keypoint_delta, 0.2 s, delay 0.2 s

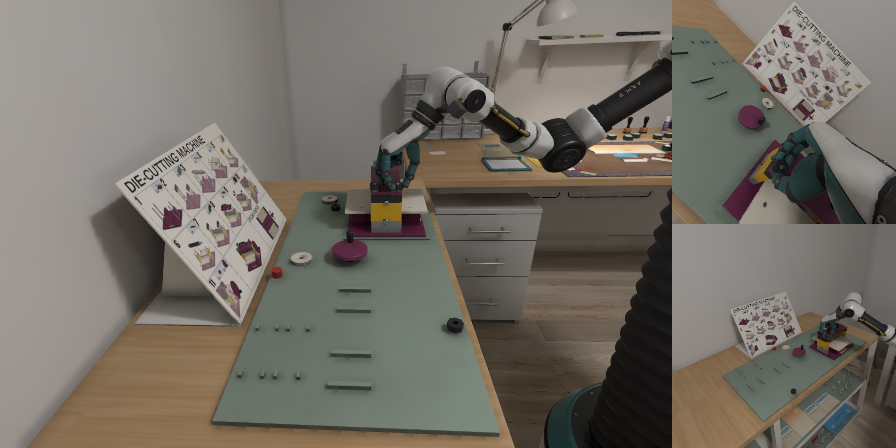R 125 314 837, 1 100 0, -99 1 -12, 16, tips 14 31 124, 23 61 125, 5 62 125, -10 40 60, -21 40 54. Base. Camera 455, -2 44 90, 100 4 0

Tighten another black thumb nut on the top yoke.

R500499500484500495515500506t505533485i497483493m500482491r500501497l500501498 B500500500
